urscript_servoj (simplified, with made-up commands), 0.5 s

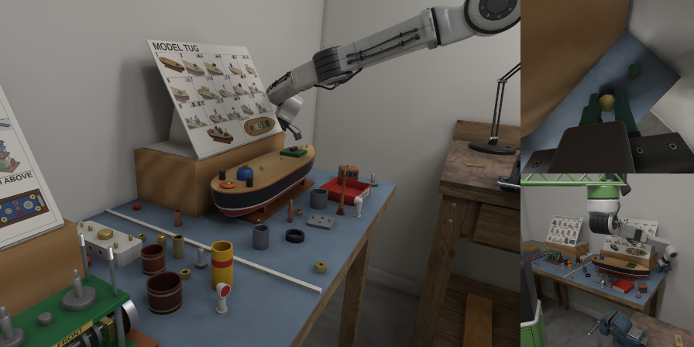R joints -48 69 96 42 -51 -74 -101, 879 334 19, -4 47 -88, 100 9 0, 22. Torso joints 553. Base. Camera -305 714 376, 90 -29 -32, -29 -96 3
servoj([-0.8379, 1.2125, 1.6775, 0.7378, -0.8838, -1.2975, -1.7623])
rq_move(196)
set_torso([0.553])
set_base([0.000, 0.000, 0.0000])

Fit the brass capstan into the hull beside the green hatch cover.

servoj([-0.8397, 1.2128, 1.6759, 0.7395, -0.8844, -1.2989, -1.7601])
rq_move(215)
